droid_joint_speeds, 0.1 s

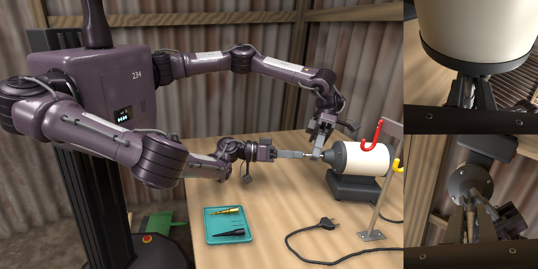R joints 74 -9 -122 76 56 -68 40, 566 215 118, 95 30 0, -28 87 -42, 15. L joints 98 41 -116 53 -52 72 -50, 613 230 118, -6 -83 -55, 17 -55 82, 12. Torso joints 617. Base. Camera 622 -480 485, -44 80 -42, 88 47 -2

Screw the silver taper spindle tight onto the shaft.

[-0.57, 0.12, 0.57, -0.05, 0.32, 0.61, 1.21, 0.91, 0.01, 0.00, 0.00, 0.00, 0.00, 0.00, 0.00, 1.00, -0.002, 0.000, 0.000, 0.00]
